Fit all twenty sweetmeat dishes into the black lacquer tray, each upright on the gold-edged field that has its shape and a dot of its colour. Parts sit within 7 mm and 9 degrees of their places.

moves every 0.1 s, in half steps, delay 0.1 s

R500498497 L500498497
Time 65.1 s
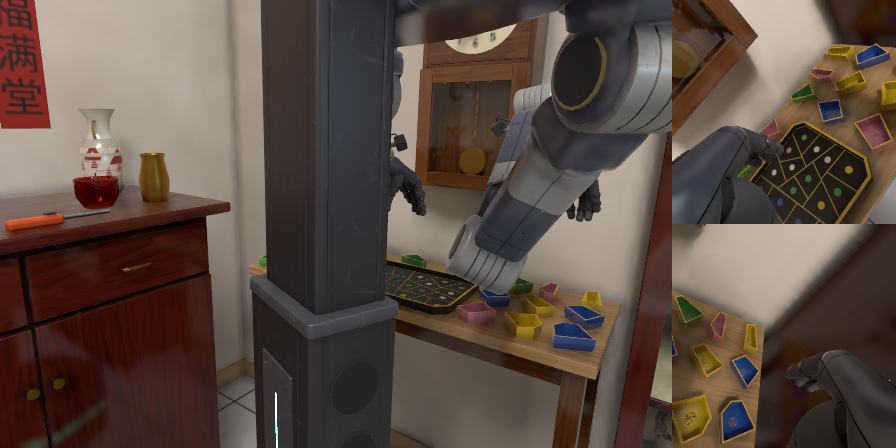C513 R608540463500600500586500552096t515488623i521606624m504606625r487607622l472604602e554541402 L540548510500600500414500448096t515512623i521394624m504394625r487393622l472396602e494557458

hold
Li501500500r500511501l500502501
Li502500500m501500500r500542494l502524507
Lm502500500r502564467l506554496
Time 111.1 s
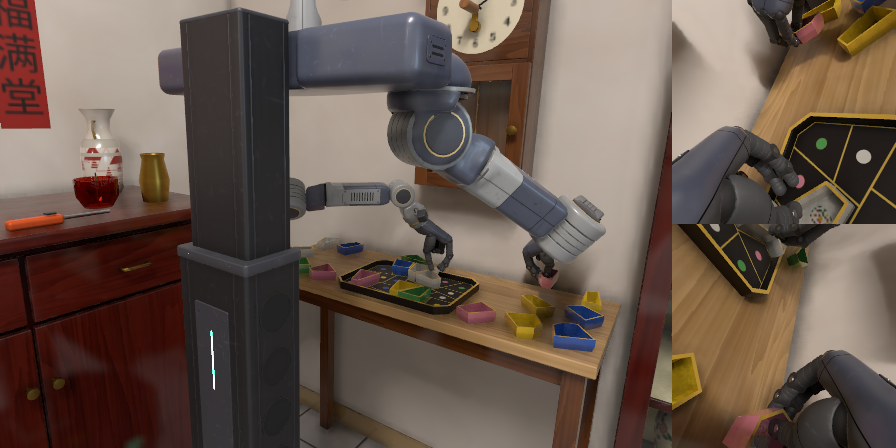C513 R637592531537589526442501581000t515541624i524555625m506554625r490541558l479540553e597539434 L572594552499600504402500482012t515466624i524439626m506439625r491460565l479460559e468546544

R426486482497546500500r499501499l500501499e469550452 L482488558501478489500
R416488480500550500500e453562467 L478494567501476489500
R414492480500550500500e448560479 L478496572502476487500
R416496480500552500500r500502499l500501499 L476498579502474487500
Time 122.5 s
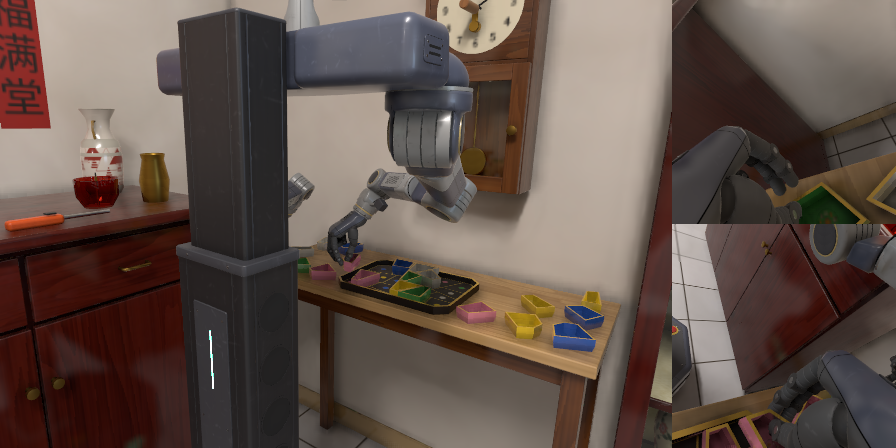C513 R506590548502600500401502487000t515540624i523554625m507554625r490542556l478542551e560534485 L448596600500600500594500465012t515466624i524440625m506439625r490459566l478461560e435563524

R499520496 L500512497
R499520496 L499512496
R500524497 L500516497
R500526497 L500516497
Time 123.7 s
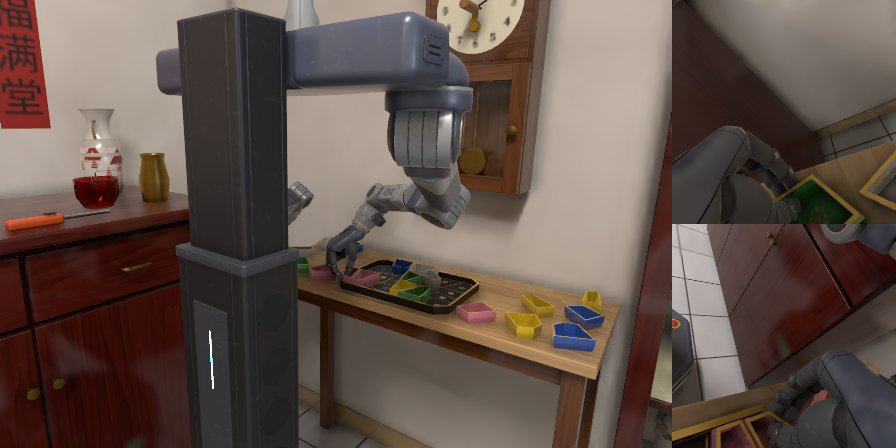C513 R506600548503600501401504487003t514537624i523554625m506556625r490542556l478542551e557537484 L448603600501600500593500464001t515462625i524446626m506446626r490459566l478461560e435565522

Ri501508502m500506501r500499504l500499503 L502500499t501491496i499503498m500503497r500500498l501499498
Ri501509502m500506501r500499507l501498506 Lt502485494i498505497m499505496r500500497
Ri501509502 Ll501499497
R499504496i502510502m500505502r500500504l500500503 L499496498i499507498m499507497r500500497
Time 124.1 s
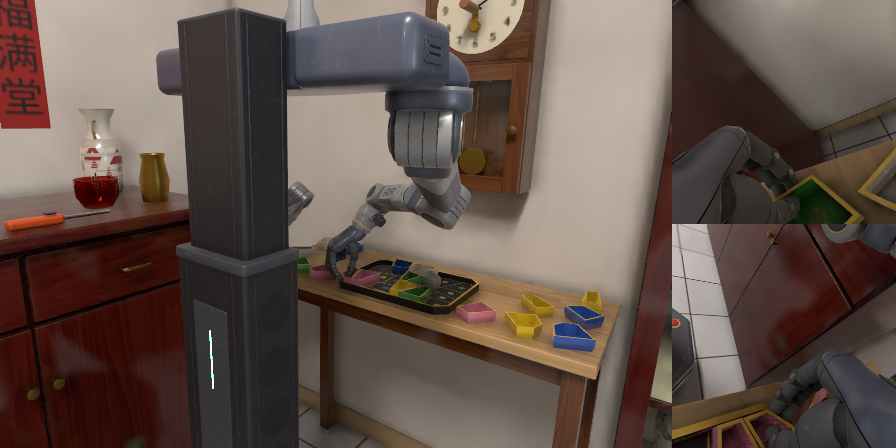C513 R506600548504600501401504487010t515533624i523556624m506559624r490541560l478540554e557537484 L448603600500600500593500464000t515461624i524446625m506446625r490459564l479460558e436565522

R499496496r500500502l500500502e503492503 L499486498t502488496r500500497l501500498
R499488496i502509503r500500502l500500502 L499472498l500500498
R500476497i500499500m500499500 L500458497m500506497r500500497l500500498
R503470495500502500500i499495499m500497499 L503450495500502500500
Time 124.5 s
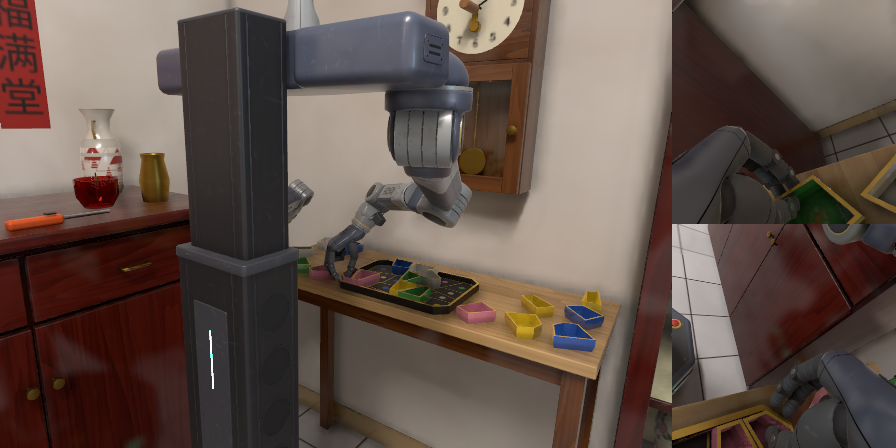C513 R506599548504600501401504487017t515533624i525566626m506564626r490541565l478539558e558536484 L448600600500600500593500464000t515461624i524447625m506447625r490460561l479460556e435564523

R514472488500512500500r500500501 L511452491500512500500t501486495r500499497l500499498
R530478479500526500500 L521462484500524500500e489500496
R549484465500544500500 L537474476500540500500e487508479
R567490455501556502500i500499500 L548482469500552500500i498506497r500499498l500499498e491516465
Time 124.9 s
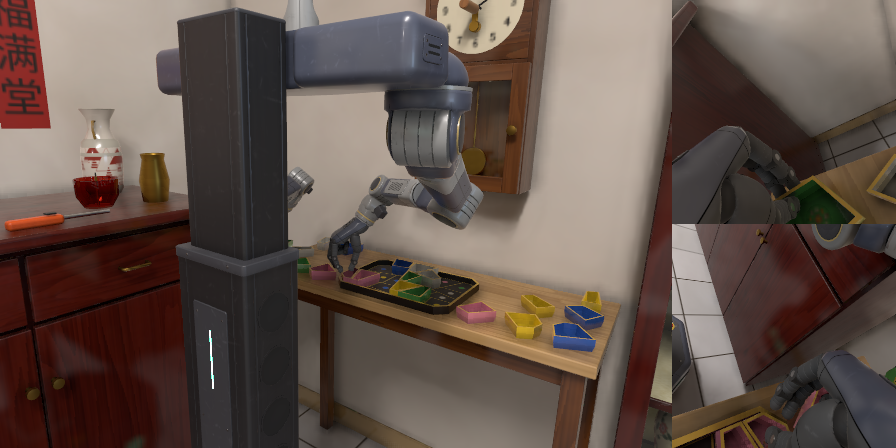C513 R509593546504600500400504497014t515533624i524561625m506561625r490541566l478539559e565537480 L451591599501600500589499455000t515461624i524447625m506447625r490459558l478459553e434563523

R580494446501562502500 L559490462500560500500e496518459
R588498440500566500500 L568496459500562500500e498518454
R591498437498568501500 L570498458500564500500r500499499e502518456
R592498439500568503500e529540374 L568500459499564498500e503516458
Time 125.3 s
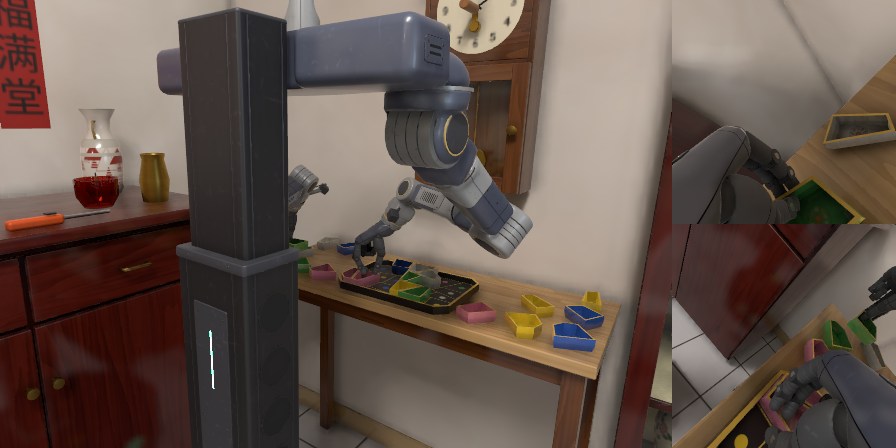C513 R526592535504600499410504543013t515533625i524561625m506561625r490541566l478539559e581547457 L463589591500600500562500421000t515461624i524447625m506447625r490458556l478458551e433567514

R592498439500568500500e510536377 L570500458499564498500e503514461
R592498439500568500500e490536382 L570498458499564498500e504510465
R595500439500568500500 L570498458499562498500e502508472
R595500439500568500500 L570498458500562500500e500504482
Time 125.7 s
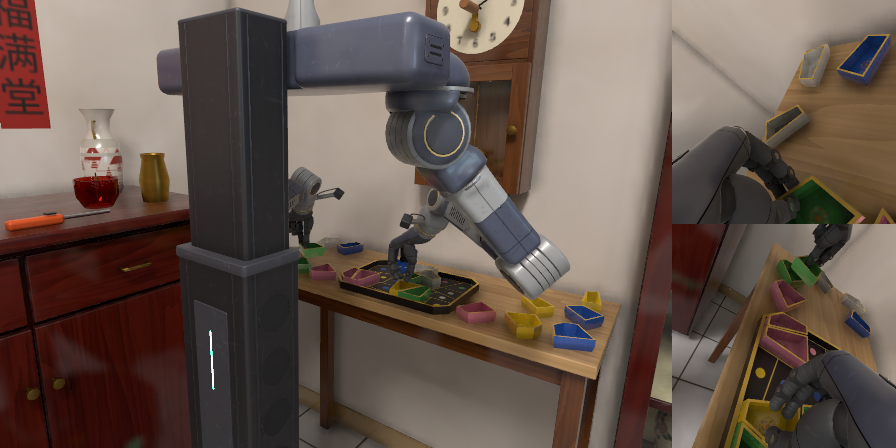C513 R547592521501600499443502582013t515533625i524560625m506561625r490541566l478539559e583556429 L479589582500600498517498401000t515461624i523447625m506447625r490457556l478458551e434570505

R595500439498568501500 L570498458500564500500e496502490
R595500439497568500500 L568500459499564498500e491498502
R595502436499566498500 L568500459499564498500e486494517
R595502436499566498500 L568498459500564500500e484488530
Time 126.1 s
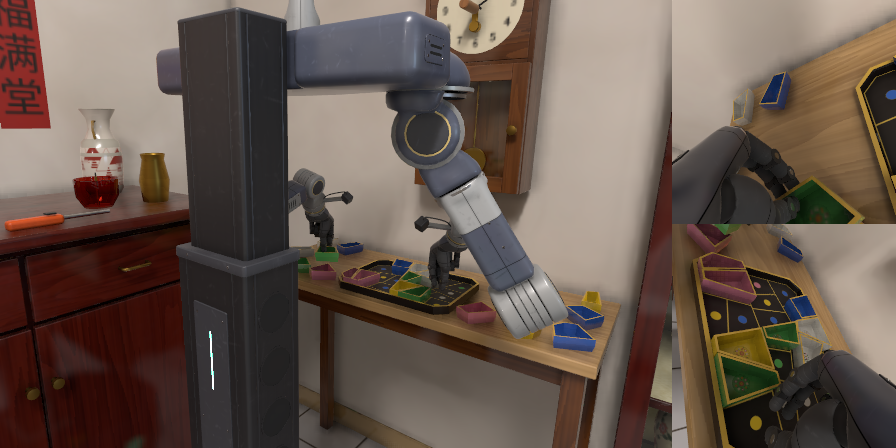C513 R567592508500600499492501600013t515533625i524560625m506561625r490541566l478539559e572563409 L495589573499600498469498405000t515461624i524447625m506447625r490457556l478458551e433571503

R594502437497568500500 L568498459500562500500e486484542
R594504437497568500500 L568500459498562501500
R595502436499568498500 L570500458498564501500
R595502436499568498500 L570498458499564498500
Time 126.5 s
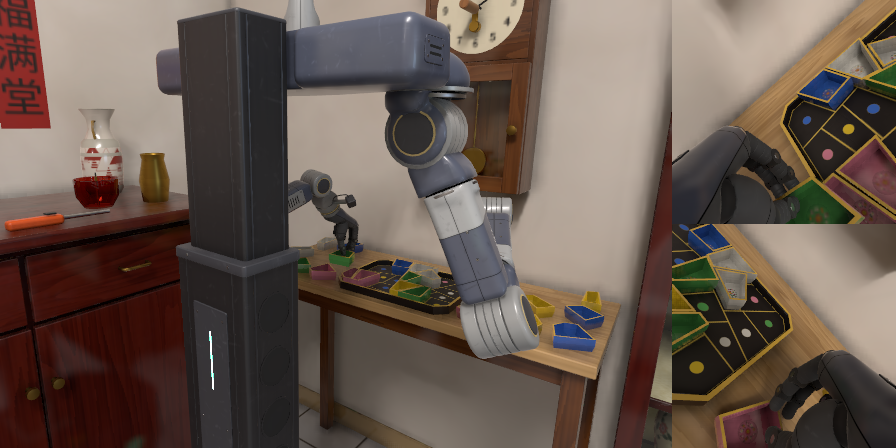C513 R588592495499600499543501590013t515533625i524560625m506561625r490541566l478539559e559567401 L510589564497600499428497431000t515461624i524447625m506447625r490457556l478458551e430567512

R594502437499568498500 L568498459499562498500
R592502439500566500500 L568498459500562500500
R592500439500566500500e510500515 L570498458500564500500
R591502440499568498500e529494512 L570500458500564500500
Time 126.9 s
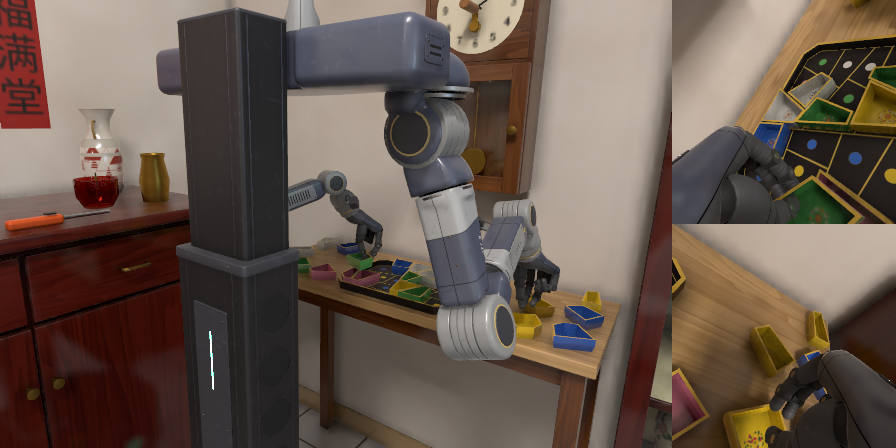C513 R609592481499600501582500557013t515533625i524560625m506561625r490541566l478539559e552570403 L526589555496600500404496473000t515461624i523447625m506447625r490457556l478458551e433561526

R583504444499566498500e536492511 L568498459500562500500
R570508453499560498500e537492513 L570498458500562500500
R549516468499544498500e526494512 L570498458500564500500
R530524479499528498500e512498508 L567498458499564498500
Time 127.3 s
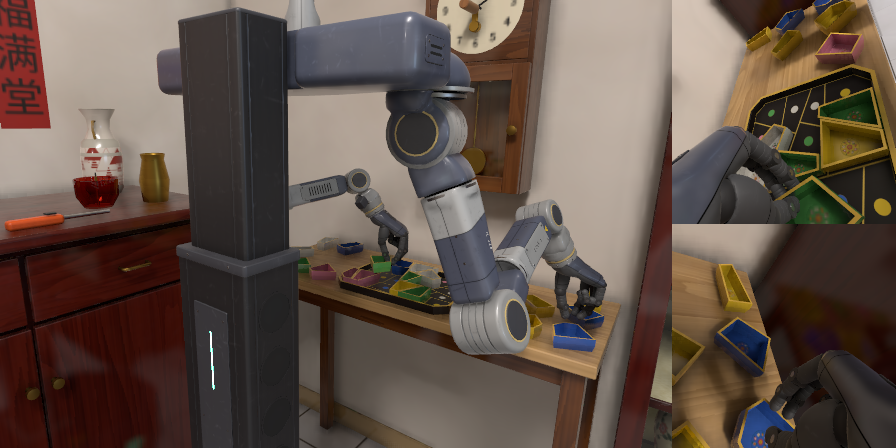C513 R628593469499600500599501511013t515533625i524560625m506561625r490541566l478539559e559568405 L541589546495600502403495522000t515461624i524447625m506447625r490457556l478458551e445553541

R512516490500514500500 L567498458500562500500
R502504496 L565500459500562500500
L559500462500562500500
R497500500500500497500 L551502467502556499500
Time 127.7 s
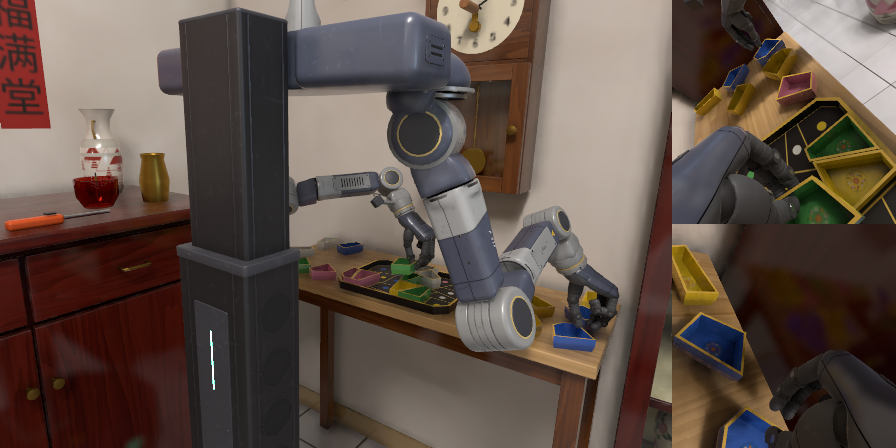C513 R632596466499600500600501497013t515533625i524560625m506561625r490541566l478539559e560568406 L557589537496600503424495565000t515461624i523447625m506447625r490457556l478458551e465544547

R497498500 L536506477502542499500
R497498500500500500500 L519508486500528500500
L508506493499514498500
hold
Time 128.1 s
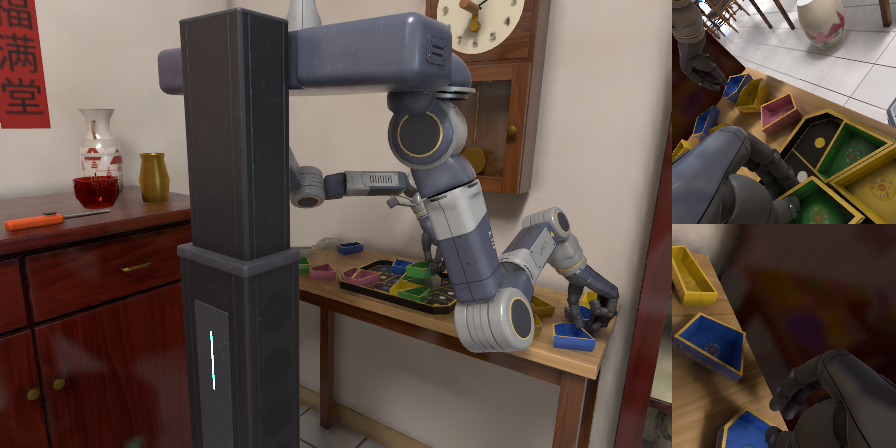C513 R632597466500600500600500497013t515533625i524560625m506561625r490541566l478539559e560568406 L566590532497600505450494586000t515461624i523447625m506447625r490457556l478458551e481538545

hold
hold
hold
hold
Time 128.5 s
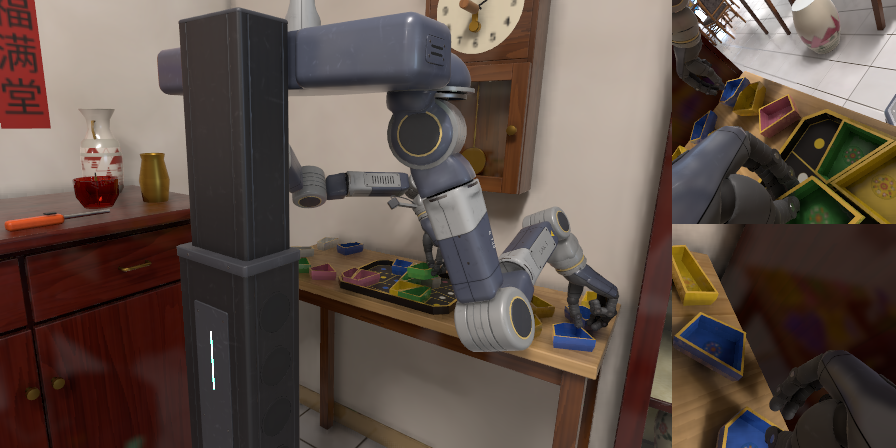C513 R632597466500600500600500497013t515533625i524560625m506561625r490541566l478539559e560568406 L566591532498600504451495587000t515461624i523447625m506447625r490457556l478458551e482538545

R497496500 L496500501
hold
R497498500 L496498501
hold
Lm500505498
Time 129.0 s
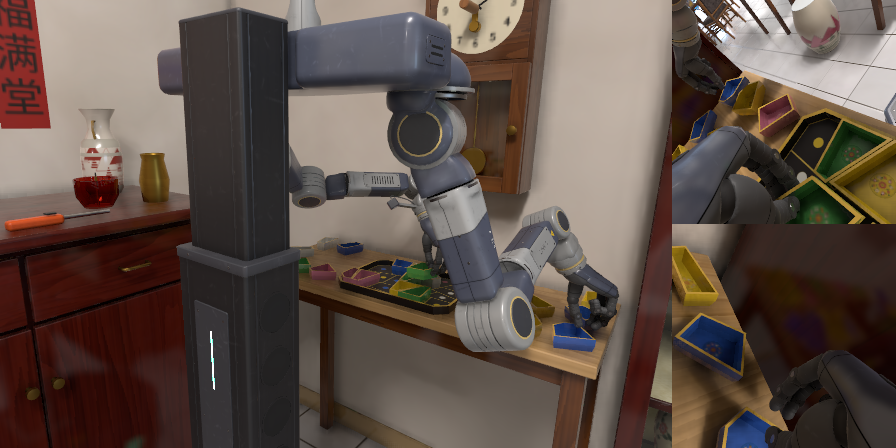C513 R632596466500600500600500497013t515533625i524560625m506561625r490541566l478539559e560568406 L566591532498600504451495587000t515461624i523447625m506447625r490457556l478458551e481539545

Le502490506
Le501480513
Le502472517
Le502468517
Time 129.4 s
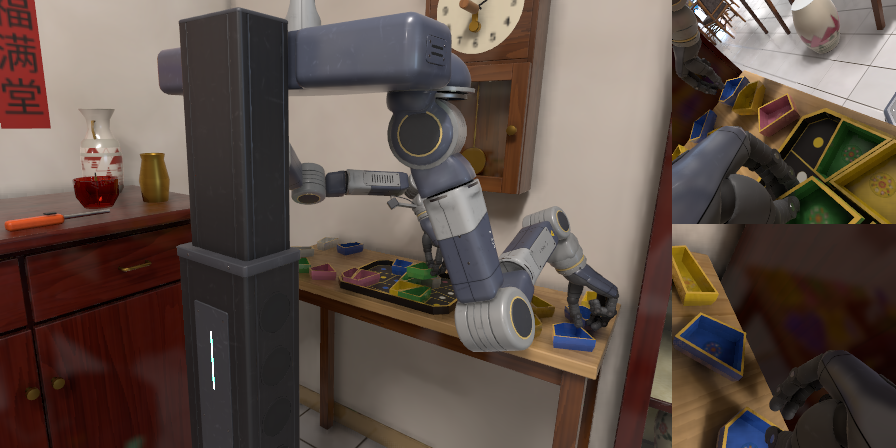C513 R632597466500600500600500497013t515533625i524560625m506561625r490541566l478539559e560568406 L566591532498600504451495587000t515461624i524447625m506446625r490457556l478458551e481536546

Le503468516
Le503474513
hold
hold
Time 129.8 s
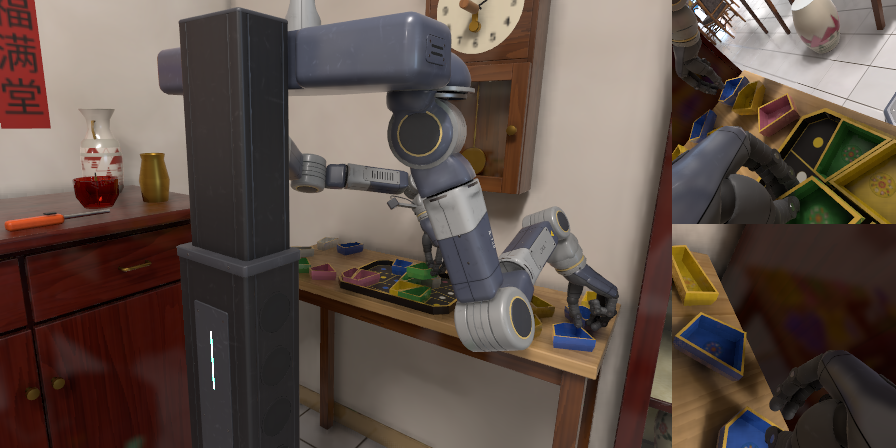C513 R632597466500600500600500497013t515533625i524560625m506561625r490541566l478539559e560568406 L566591532498600504451495587000t515461624i524447625m506446625r490457556l478458551e481530550

hold
R497502500 L497508497503500503500
R497508500 L499516496504500505500
R497512500 L499518496503500503500
